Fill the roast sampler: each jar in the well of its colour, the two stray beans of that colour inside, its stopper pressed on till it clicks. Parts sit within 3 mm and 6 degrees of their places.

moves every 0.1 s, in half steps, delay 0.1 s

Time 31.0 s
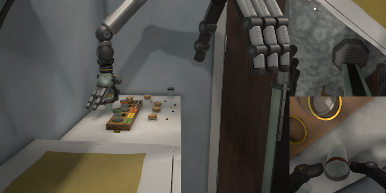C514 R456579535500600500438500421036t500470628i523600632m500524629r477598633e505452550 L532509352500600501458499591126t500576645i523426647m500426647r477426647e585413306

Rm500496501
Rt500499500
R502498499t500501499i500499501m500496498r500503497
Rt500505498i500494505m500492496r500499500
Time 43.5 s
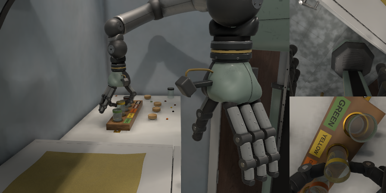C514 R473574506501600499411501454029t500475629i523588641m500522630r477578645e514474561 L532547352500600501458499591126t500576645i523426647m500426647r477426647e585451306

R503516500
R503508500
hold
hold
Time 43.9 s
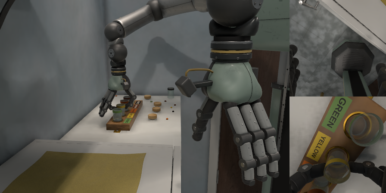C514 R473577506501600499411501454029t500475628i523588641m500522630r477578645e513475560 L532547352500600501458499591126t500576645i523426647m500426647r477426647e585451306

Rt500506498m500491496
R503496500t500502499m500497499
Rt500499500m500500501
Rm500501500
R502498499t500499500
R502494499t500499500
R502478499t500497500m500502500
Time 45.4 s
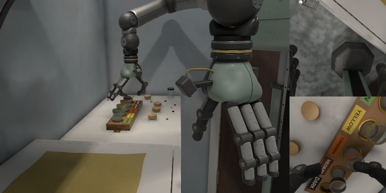C514 R486567526501600499411500454047t500467628i523601631m500531631r477599632e533465573 L532547352500600501458499591126t500576645i523426647m500426647r477426647e585451306

R563498594r500501499e596470525
R563498591501500502500r500501500
R563498591
R565498592
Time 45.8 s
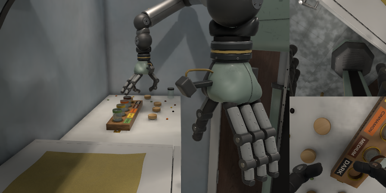C514 R499567546500600499411500454046t500468629i523602629m500531631r477602629e554458578 L532547352500600501458499591126t500576645i523426647m500426647r477426647e584451306

R563498594
R563498591e571476496
R565498592
R565498592
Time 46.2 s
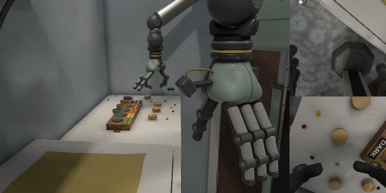C514 R513567566500600500411500453046t500468629i523602629m500531631r477603629e571450578 L532547352500600501458499591126t500576645i523426647m500426647r477426647e584451306

R565500592
R561502588
R555508582501500502500e530500495
R544516562
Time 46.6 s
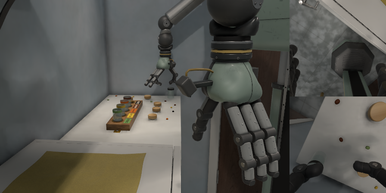C514 R528568589500600500411500454046t500468629i523602629m500531631r477603629e583446576 L532547352500600501458499591126t500576645i523426647m500426647r477426647e584451306

R527522537
R513514518
hold
hold
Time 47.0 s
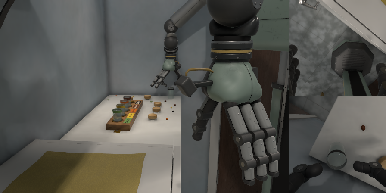C514 R532572596500600500411500454046t500468629i523602629m500531631r477603629e583448576 L532547352500600501458499591126t500576645i523426647m500426647r477426647e584451306

R503498497
hold
hold
R501512502t500501500m500498500
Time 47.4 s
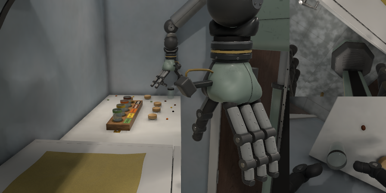C514 R532572596500600500411500454046t500468629i523602629m500531631r477603629e583448576 L532547352500600501458499591126t500576645i523426647m500426647r477426647e584451306

R503524503
R501530502
R502528499t500503500m500499500
R502522499t500506500m500495500
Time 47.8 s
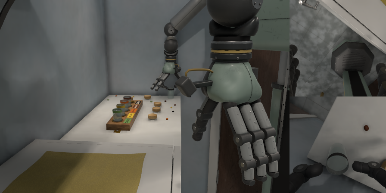C514 R532576597500600500411500454044t500468629i523602629m500529631r477603629e581450577 L532547352500600501458499591126t500576645i523426647m500426647r477426647e584451306

R502514499t500506500m500492500
Rm500495500
Rt500499500m500495500
R503498500t500500499m500497499r500499501
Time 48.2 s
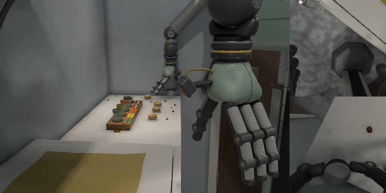C514 R532580596500600500411500454033t500473629i523602629m500524631r477603629e580452578 L532547352500600501458499591126t500576645i523426647m500426647r477426647e584451306

Rt500503498i500496504m500493497r500496503
Rt500507497i500494505m500489495r500494505
Rt500507497i500494505m500489495r500494505
R502494499t500509497i500494505m500488495r500494505
R500480497i500494505r500494505
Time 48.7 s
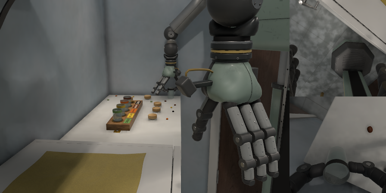C514 R532580597500600500411500454031t500473629i523597634m500522630r477597634e580452578 L532547352500600501458499591126t500576645i523426647m500426647r477426647e584451306

R493466492i500493505r500493505
R473460476
R450460458
R434470446i500496502r500496502
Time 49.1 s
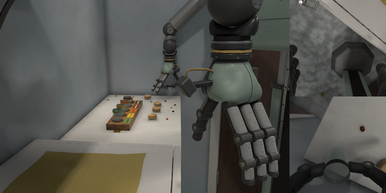C514 R530574594500600500411500454030t500474629i523590639m500522630r477590639e580449577 L532547352500600501458499591126t500576645i523426647m500426647r477426647e584451306

R426480440i500495503r500496502e458514507
R423488440i500495503r500496502e451522508
R422492438i500495502r500495502e446524508
R423496437
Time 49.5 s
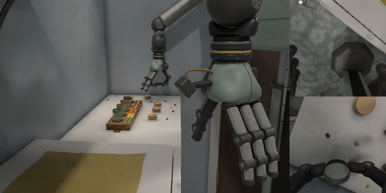C514 R514570582500600500411500454030t500474629i523585642m500522630r477585642e572451578 L532547352500600501458499591126t500576645i523426647m500426647r477426647e584451306

R425498438i500497501r500495502
R422498438i500496502r500496502
R423498440
R423498440
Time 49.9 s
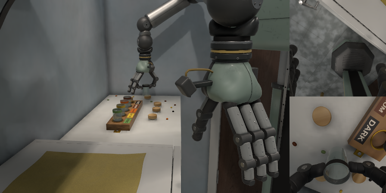C514 R496570569500600500411500454030t500474629i523580644m500522630r477579644e557456579 L532547352500600501458499591126t500576645i523426647m500426647r477426647e584451306

R430498444
R449496457
R467496471
R484496485
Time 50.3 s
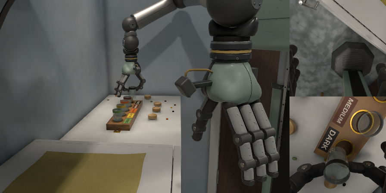C514 R481570557500600500411500454030t500474629i523578645m500522630r477578645e543461576 L532547352500600501458499591126t500576645i523426647m500426647r477426647e584451306

hold
hold
R504508499
R506516498499500498500
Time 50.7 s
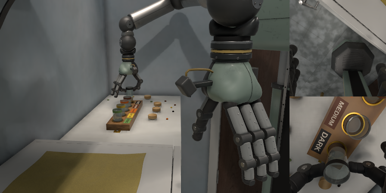C514 R479569555500600500411500454030t500474629i523578645m500522630r477578645e541462576 L532547352500600501458499591126t500576645i523426647m500426647r477426647e584451306

R504516499
R503514500
R503514500
R503516500
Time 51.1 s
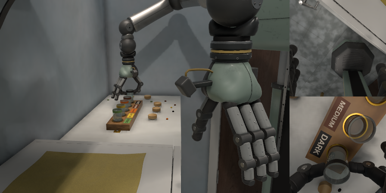C514 R479573555501600499411500454030t500474629i523578645m500522630r477578645e539463575 L532547352500600501458499591126t500576645i523426647m500426647r477426647e584451306

R503516500
R503514497
R503508497
hold
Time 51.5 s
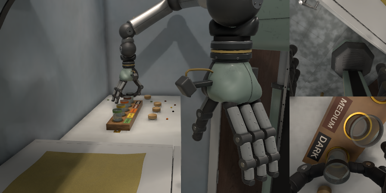C514 R479577555501600499411500454030t500474629i523578645m500522630r477578645e538464575 L532547352500600501458499591126t500576645i523426647m500426647r477426647e584451306

hold
R502498499t500504499m500493498
R502496499t500499500m500499500
Rm500501500
hold
Rt500499500
R503494500m500501500
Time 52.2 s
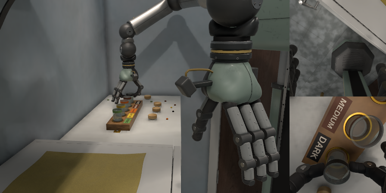C514 R479577555501600499411500454034t500472629i523578645m500524630r477578645e538464575 L532547352500600501458499591126t500576645i523426647m500426647r477426647e584451306

R503478500t500495500i500502499m500505500r500502499e508504503
R503462503500502500500t500493500i500513493m500508500r500513493
R501464523500514500500t500495500i500516491r500514492
R501474547502528499500t500505500i500521485m500498500r500521486
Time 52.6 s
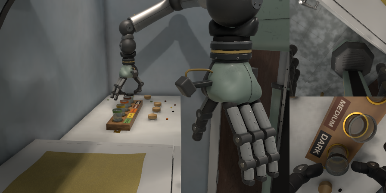C514 R479572556501600499411500455044t500468629i523585642m500529630r477585642e540464575 L532547352500600501458499591126t500576645i523426647m500426647r477426647e584451306

R500486564502536496500t500510500m500491500
R499494572502538496500t500510500i500509493m500488500
R499498575502538496500t500510500m500490500r500503497
R499498575502538496500m500495500
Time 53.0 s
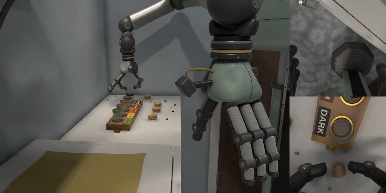C514 R479570570503600500402503480028t500476629i523602629m500521631r477602630e542463576 L532547352500600501458499591126t500576645i523426647m500426647r477426647e584451306

R499500575502538496500t500496500m500499500
R501504574502538496500t500498499i500498502m500495498r500501499
R501510574500538497500t500499500i500499500m500498500r500503497
R500516569502536499500t500505500
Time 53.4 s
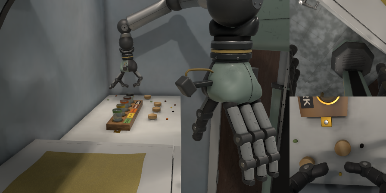C514 R478571587507600499401507509022t500477629i523602630m500516630r477599632e538464575 L532547352500600501458499591126t500576645i523426647m500426647r477426647e585451306

R501522555502532499500t500503499m500498499r500503497
R501526534502526499500t500506498i500499500m500492497r500500499
R502516517502514499500t500502500i500504496m500501500r500504497
Rt500502500i500505496m500499500r500504496
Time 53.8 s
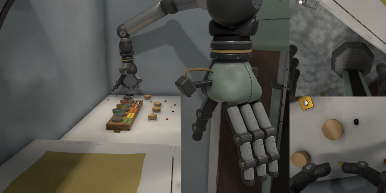C514 R478576597508600497405508531013t500481628i523596634m500512628r477597634e532467573 L532547352500600501458499591126t500576645i523426647m500426647r477426647e585451306

Rt500500501i500504496m500504502r500504497
Ri500504496r500504496
R502498499500500500500i500504496m500503501
Ri500504496
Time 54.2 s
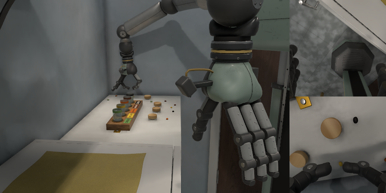C514 R478576598508600497405508531016t500482629i523598633m500515630r477600631e532468572 L532547352500600501458499591126t500576645i523426647m500426647r477426647e585451306

R497508503i500507494
R487524509i500504496
R482536510i500504496
R488540508
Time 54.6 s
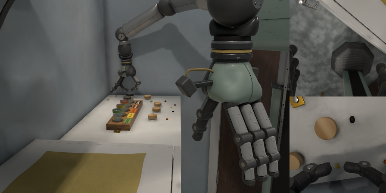C514 R476580599508600497405509531017t500481629i523600631m500517630r477602629e528470571 L532547352500600501458499591126t500576645i523426647m500426647r477426647e585451306

R498534504i500504496
R500522500i500504496
R507510496
R515502490i500506495
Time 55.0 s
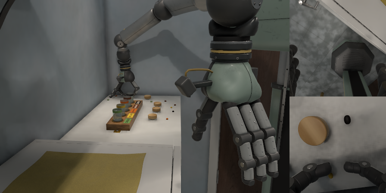C514 R474587600508600497405509531017t500481629i523599632m500517630r477602629e523474567 L532547352500600501458499591126t500576645i523426647m500426647r477426647e585451306

R521500484
R522500483i500505495
R524498482i500502498
R525496483i500502498
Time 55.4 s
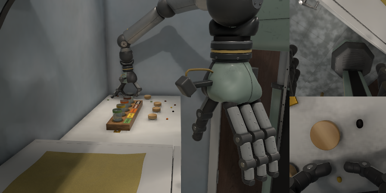C514 R478588597508600497405508531017t500481629i523603629m500517630r477603629e527471570 L532547352500600501458499591126t500576645i523426647m500426647r477426647e585451306

R522496483i500501499
R524498485i500500499
R518498487
hold
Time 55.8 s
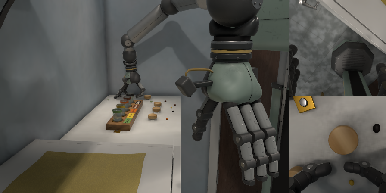C514 R483587593508600497405508531017t500481629i523602630m500517630r477603629e532468572 L532547352500600501458499591126t500576645i523426647m500426647r477426647e585451306

R503498497
Ri500502498
hold
R502494499500496500500
R498484501503488500500i500503497
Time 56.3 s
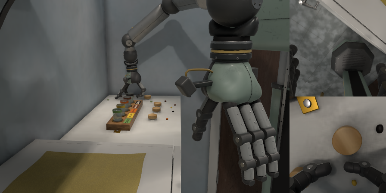C514 R483587593508600497405508530017t500481629i523600631m500517630r477603629e533467573 L532547352500600501458499591126t500576645i523426647m500426647r477426647e584451306

R493480504506480500500t500501500i500502498m500499500
R488484508508472501500t500504499i500501499m500495498r500498502
R484490509511466501500t500501500i500503498m500499500r500500501
R482494510510464502500
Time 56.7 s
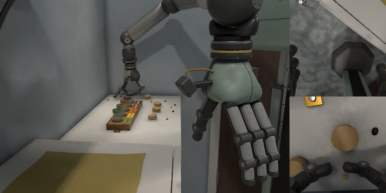C514 R481584594507600504401506515013t500483629i523599632m500514630r477602629e533467573 L532547352500600501458499591126t500576645i523426647m500426647r477426647e585451306

R479496510510464505500
R481498511510464505500
R482498510510464505500r500502498
R482496510510464505500r500502498
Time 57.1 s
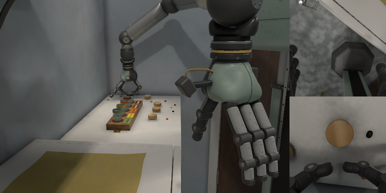C514 R476584597502599512401504488015t500483629i523602629m500515630r477601631e532467573 L532547352500600501458499591126t500576645i523426647m500426647r477426647e585451306

R482496510510464505500
R482498510509464508500e510502505
R484498512508464509500
R484498512507464508500r500503497
